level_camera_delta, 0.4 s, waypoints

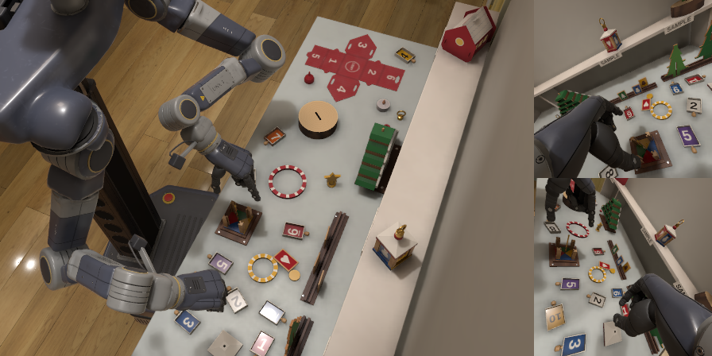R -168 1053 348, 0 100 0, 93 0 36, 7, tips 15 31 124, 15 62 125, 6 44 75, -10 40 66, -22 39 59. L -116 1059 597, 0 98 -21, -97 5 25, 57, tips 15 3 124, 15 -95 127, 6 -44 74, -10 -40 66, -21 -39 60. Base. Camera 1208, -4 86 51, 100 4 0

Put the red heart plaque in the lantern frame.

R500500500500500500501t500500500i499500500m500500500l500500500 L540517445486448511475t500483484i501517480m500500500r500500500l499500499
